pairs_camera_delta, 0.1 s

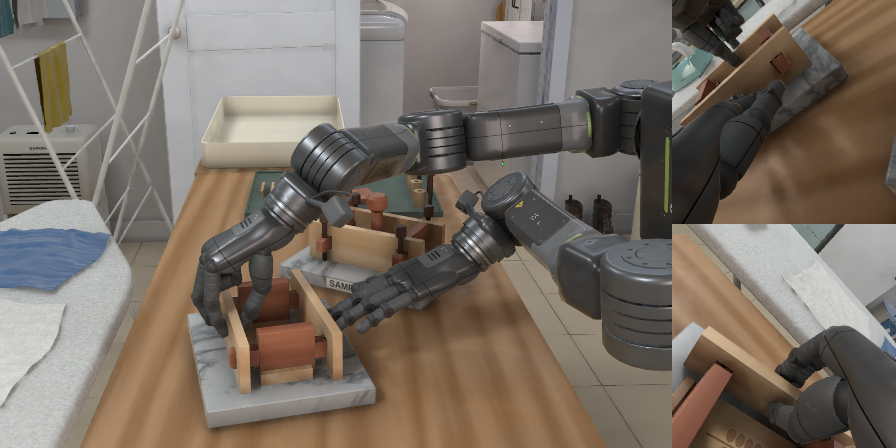R -123 117 950, -11 94 32, -95 -1 -32, 7, tips 15 35 124, 23 57 126, 6 57 125, -10 43 56, -22 42 50. L 81 146 1032, -21 93 29, 94 12 30, 28, tips 55 -104 74, 26 -141 101, 4 -153 103, -17 -145 97, -40 -123 85. Base. Camera 506, 0 -94 -35

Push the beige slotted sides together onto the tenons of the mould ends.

R: position x=+11 y=-1 z=+3 rotation rx=+0.1 ry=+0.1 rz=-0.1 grip=-7 thumb thumb_x=+0 thumb_y=+15 thumb_z=-5 index index_x=-1 index_y=-8 index_z=-3 middle middle_x=+0 middle_y=-7 middle_z=-3 ring ring_x=+0 ring_y=+0 ring_z=+0 little little_x=+1 little_y=-1 little_z=+0 | L: position x=-9 y=+1 z=-3 rotation rx=+0.1 ry=+0.0 rz=+0.0 grip=+1 index index_x=+0 index_y=-3 index_z=-4 middle middle_x=+0 middle_y=-1 middle_z=-1 ring ring_x=+0 ring_y=+0 ring_z=+0 little little_x=+0 little_y=+0 little_z=+1 | base forward=+0 left=+0 turn_left=+0.0
